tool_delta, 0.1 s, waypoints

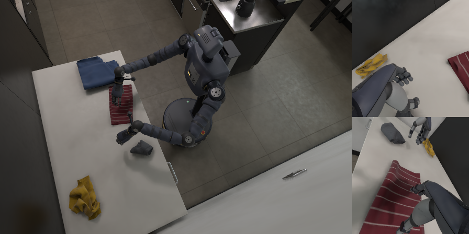R -261 1419 785, 0 100 -1, -16 -1 -99, 96, tips 15 -11 123, 21 103 125, 4 105 125, -12 106 121, -28 104 102. L -193 1368 463, 3 99 13, 91 -8 40, 44, tips 15 -17 124, 21 -77 125, 4 -76 125, -13 -77 122, -28 -79 109. Base. Camera 2252, 10 90 42, 99 -11 0

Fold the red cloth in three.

R501507505500500486500t500499499i500502499m500501500r500500500l500499500 L500500500499500500499t500500500i500500500m500501500r500500500l500501500 B500500500
